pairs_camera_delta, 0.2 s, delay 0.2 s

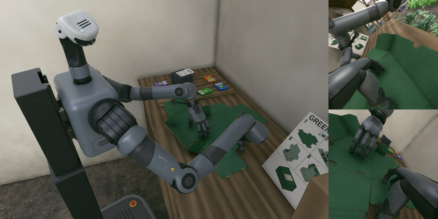R 351 165 1098, 5 73 68, -9 -68 73, 35, tips 15 10 111, 27 80 112, 6 44 75, -13 40 67. L 168 112 1178, 8 82 56, -47 -47 75, 83, tips 17 4 123, 28 -96 125, 6 -95 124, -17 -97 121. Base. Camera 1613, -6 -82 -57

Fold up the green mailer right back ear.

R: position x=-2 y=-4 z=+1 rotation rx=+7.3 ry=-0.5 rz=+0.6 grip=-4 thumb thumb_x=+6 thumb_y=+4 thumb_z=-1 index index_x=+0 index_y=+0 index_z=+0 middle middle_x=+0 middle_y=+0 middle_z=+0 ring ring_x=+0 ring_y=+0 ring_z=-1 | L: position x=+1 y=+6 z=+6 rotation rx=+0.1 ry=-0.3 rz=+0.5 grip=-1 thumb thumb_x=+0 thumb_y=-4 thumb_z=+1 index index_x=+0 index_y=+0 index_z=+0 middle middle_x=+0 middle_y=-6 middle_z=+1 ring ring_x=+0 ring_y=+0 ring_z=+0 | base forward=+0 left=+0 turn_left=+0.0
